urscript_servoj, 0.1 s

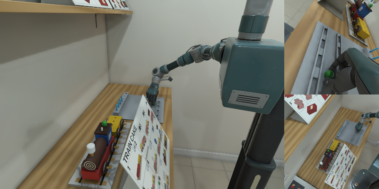R joints 64 65 -99 62 138 -64 -111, 465 -398 28, -1 0 -100, 6 100 0, 8, tips 15 30 124, 15 63 126, 6 44 70, -10 41 61, -21 39 56. Torso joints 794. Base. Camera 191 674 615, 29 -86 -43, -94 -33 3
servoj([1.1192, 1.1280, -1.7227, 1.0831, 2.4020, -1.1148, -1.9446])
rq_move(234)
set_thumb([0.015, 0.030, 0.124])
set_index([0.015, 0.063, 0.126])
set_middle([0.006, 0.044, 0.070])
set_ring([-0.010, 0.041, 0.061])
set_little([-0.021, 0.039, 0.056])
set_torso([0.794])
set_base([0.000, 0.000, 0.0000])

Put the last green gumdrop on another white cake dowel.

servoj([1.1610, 1.1764, -1.7177, 1.1934, 2.3607, -1.0926, -1.8508])
rq_move(255)
set_thumb([0.015, 0.035, 0.123])
set_index([0.016, 0.058, 0.124])
set_middle([0.006, 0.044, 0.068])
set_little([-0.021, 0.040, 0.055])
set_base([0.000, 0.000, 0.0003])
